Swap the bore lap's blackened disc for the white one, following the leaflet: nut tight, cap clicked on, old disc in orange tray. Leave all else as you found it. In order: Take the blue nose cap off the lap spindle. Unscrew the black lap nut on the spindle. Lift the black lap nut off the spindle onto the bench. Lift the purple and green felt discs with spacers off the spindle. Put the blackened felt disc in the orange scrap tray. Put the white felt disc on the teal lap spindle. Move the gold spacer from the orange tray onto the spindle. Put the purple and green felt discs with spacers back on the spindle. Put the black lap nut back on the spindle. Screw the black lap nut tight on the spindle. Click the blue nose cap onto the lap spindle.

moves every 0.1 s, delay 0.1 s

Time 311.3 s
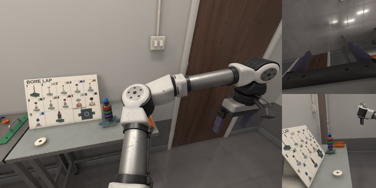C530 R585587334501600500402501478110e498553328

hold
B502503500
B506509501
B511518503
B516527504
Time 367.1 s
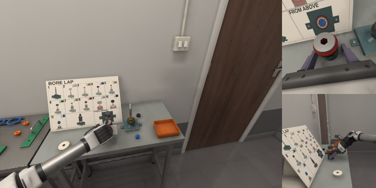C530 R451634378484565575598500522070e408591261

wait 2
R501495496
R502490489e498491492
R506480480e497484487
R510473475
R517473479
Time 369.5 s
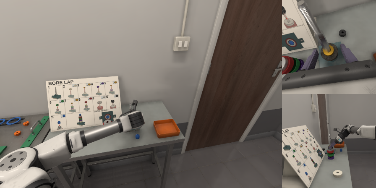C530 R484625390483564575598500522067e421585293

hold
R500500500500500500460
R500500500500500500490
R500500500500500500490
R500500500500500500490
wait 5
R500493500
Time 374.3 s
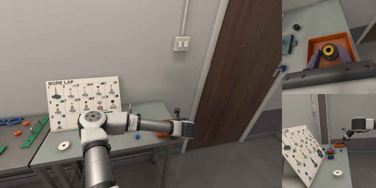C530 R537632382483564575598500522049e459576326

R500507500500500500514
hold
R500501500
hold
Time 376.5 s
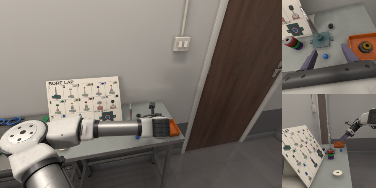C530 R500613366477564573596500529072e427567299

R448500489499497500500
R448500489500497500500e473502444
R448500489
R448500489500497500500
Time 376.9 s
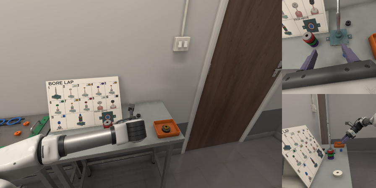C530 R478613362475564572594500533072e414568276

R448500489500497500500
R448500489500497500500e491505445
R448500489500497500500e494504446
R448500490500497500500e498504451
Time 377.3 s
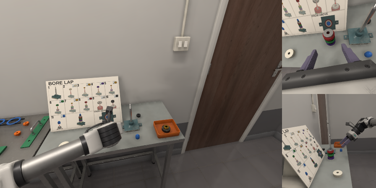C530 R456612357472564571593500537072e408571252

R448500490500497500500e500506454
R448500489e503505456
R447500489500497500500e505502462
R448502489500497500500e505504465
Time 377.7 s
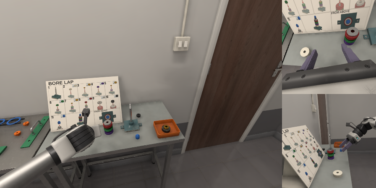C530 R433612352469564570592500540072e408573232

R450507489500497500500e505508470
R453512490500497500500e505508478
R465519493
R478524496500498500500
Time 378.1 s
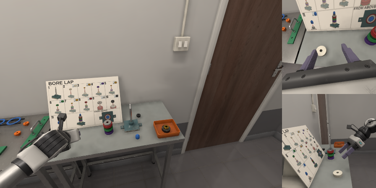C530 R412615347466565569590500544072e410575220

R490523498
R497518499
R500510499
hold
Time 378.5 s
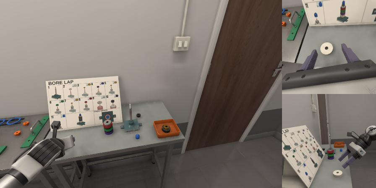C530 R406624346465565568589500546072e410582218

R500500500
hold
R499500501500499500494
R497502502500498500500
R494506505500496500500
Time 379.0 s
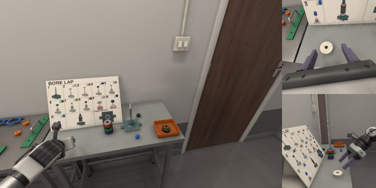C530 R406625346465564568589500546072e410582218

R489511509500492500500
R485514512500490501500
R487515511500492501500
R492514507500495500500
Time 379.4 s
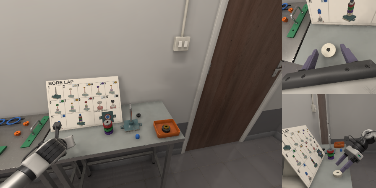C530 R401629349458564564584500555066e408586224

R496512503
R498510502e500505503
R499506501e500501502
R500502500e500499501
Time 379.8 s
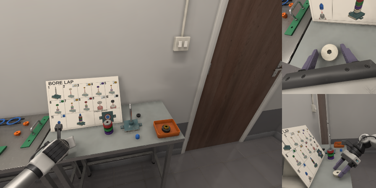C530 R399634351455564562581500559066e408590227

hold
R500499500500500500460
R500500500500500500460
R500500500500500500460
hold
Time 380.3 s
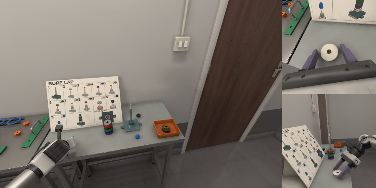C530 R399635352455564562581500559066e408590227

R500500500500500500460
R500500500500500500460
R500500500500500500490
R500500500500500500490
R500500500500500500490
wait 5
R500493500
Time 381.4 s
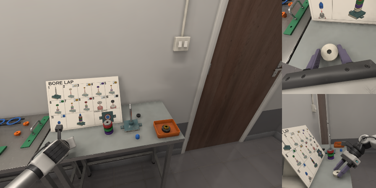C530 R399635352455564562581500559049e408590227

R500484500500501500500
R501471500500502500500
R503460501500502500500
R506453503500503500500e501467500
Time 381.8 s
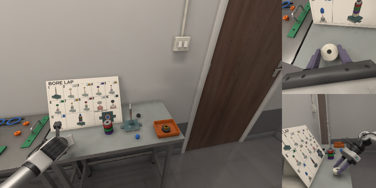C530 R399628352456564563582500557049e408586226

R510451505500504500500
R516451508500504500500
R521453510500505500500
R527458513500505500500
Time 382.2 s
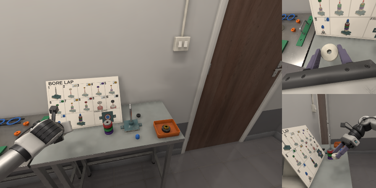C530 R404608354459564565585500553049e408573228

R533463515500505500500
R539470518500506500500e502478523
R542476519500506500500e503479526
R545482520500506500500e503483530
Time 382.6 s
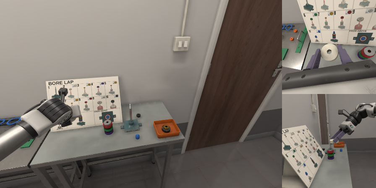C530 R417592360464564568589500546049e409563235

R547488521500506500500e504486533
R548493522500506500500
R548497522501505500500
R548499522501505500500
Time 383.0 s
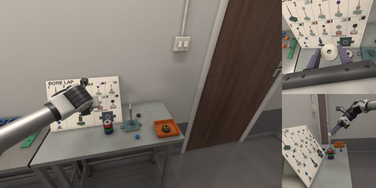C530 R437586369470565570592500539049e411557249

R549500521500506500500
R549499521500506500500e509502543
R549500522500505500500e510509547
R549500522500505500500
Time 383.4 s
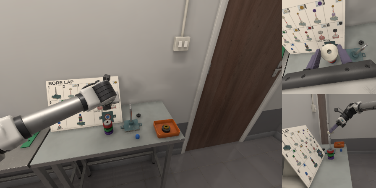C530 R458586378476564573595500531049e414555266

R548501521500506500500
R543502518500505500500
R536504516500504500500
R523507510501503500500
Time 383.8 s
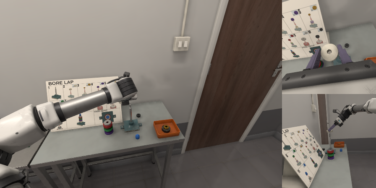C530 R478586387481565574597501524049e421555284

R510508504
R503506501
hold
hold
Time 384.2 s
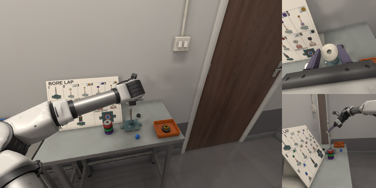C530 R484589390483564575598500522049e424556289

hold
R499505500499501500500
R499510500
R500515500500501499500
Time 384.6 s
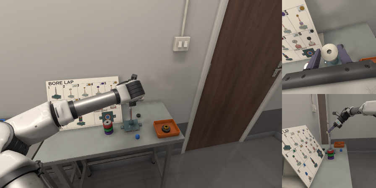C530 R484591390484564575598500521049e424557289

R500517500
R500518500
R500518500
R500516500
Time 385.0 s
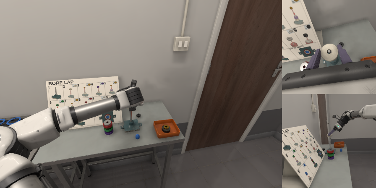C530 R484598390485564575598500520049e423561290

R500514500
R500508500
hold
R500500500
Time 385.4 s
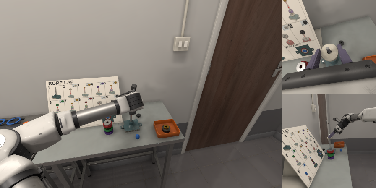C530 R484602390485564575598499520049e422563290

hold
R500501500
R500505500
R500511500
R500521500
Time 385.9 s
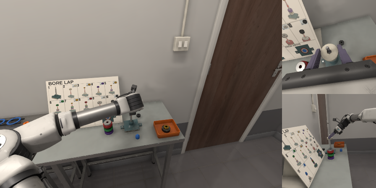C530 R484604390485564575598500520049e422564290

R500529500
R500533500e500513504
R500532500500500501500e500512504
R500528500
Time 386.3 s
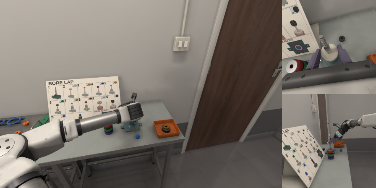C530 R484616390485564575598500520049e421569292

R500522499
R500515499
R500509500500500500516
R500504500
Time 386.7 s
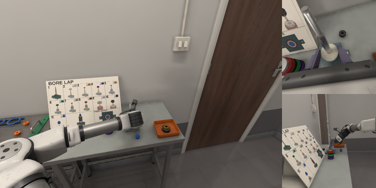C530 R484624390484564575598500520049e421574293

hold
hold
hold
hold
R502497494
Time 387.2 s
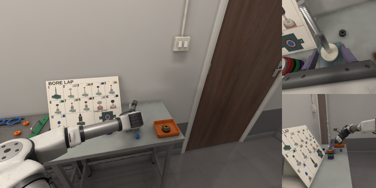C530 R484625390484564575598500520065e421575293

R505494488
R513492483
R524492481500500500505
R538495484e518493523
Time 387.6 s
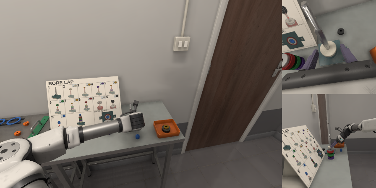C530 R486623386484564575598500520065e421574292

R548498490500499500500
R553500493
R553500494
R552500494
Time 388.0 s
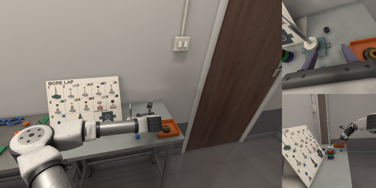C530 R505622380484564575598500521070e431573305

R552500494
R551500494e544499531
R546500494
R534500496500499500500
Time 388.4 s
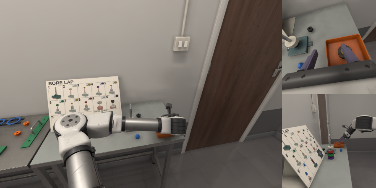C530 R527622378484564575598500521070e449573319

R522501497
R511500499
hold
hold
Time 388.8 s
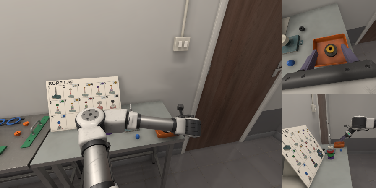C530 R538622377483564575598500522070e459574325

hold
R499504504500501500475
R498509508
R497515511
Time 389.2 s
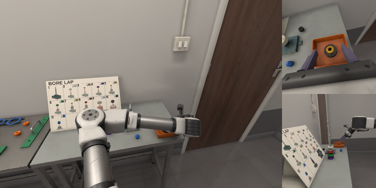C530 R538623378484564575598500521070e459574325

R497517512
R498516509
R499513505
R500507501
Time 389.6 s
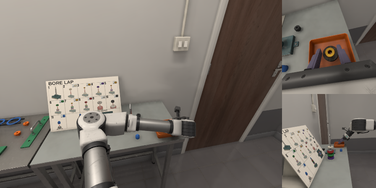C530 R537629382484564575598500521045e458578325

hold
hold
R500500500500500500460
R500500500500500500460
R500500500500500500460
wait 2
